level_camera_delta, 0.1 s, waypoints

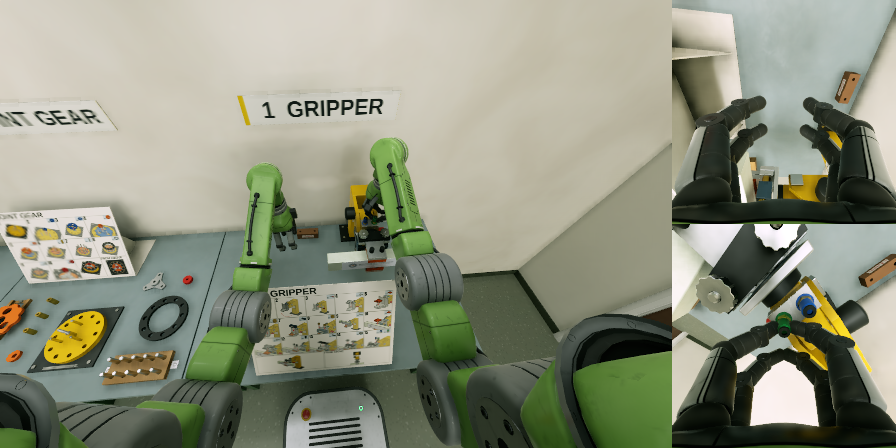R 142 557 525, 5 99 14, -82 -4 57, 7, tips 19 -11 146, 18 12 146, -18 4 145, -18 -5 145. L -155 598 452, 6 100 4, -13 -3 99, 40, tips 18 28 147, 18 -28 147, -18 -28 147, -18 28 146. Base. Camera 1610, 0 76 65, 100 0 0

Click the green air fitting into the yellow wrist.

R500499499500500500496t501499500 L500500500500499500501t500500500i500500500m500500500r500500500 B500500500
